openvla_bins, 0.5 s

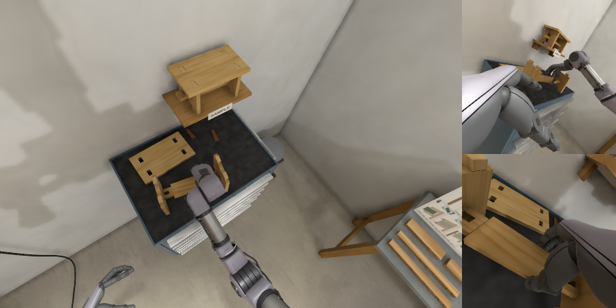R -139 118 955, -12 46 88, -38 -84 38, 55, tips 14 12 124, 24 82 126, 5 83 125, -14 83 121, -34 77 110. L -321 425 704, 82 0 57, 19 94 -28, 93, tips 15 8 124, 25 -98 127, 5 -103 125, -16 -103 122, -39 -99 105. Base. Camera 1001, 11 -46 -88

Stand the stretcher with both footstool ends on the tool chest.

127 129 131 128 128 128 108 129 128 128 128 128 128 128 128 128 128 128 128 128 128 128 128 128 128 127 128 128 249 128 128 128 128 128 128 128 128 128 128 128 128 128 128 128 128 128 128
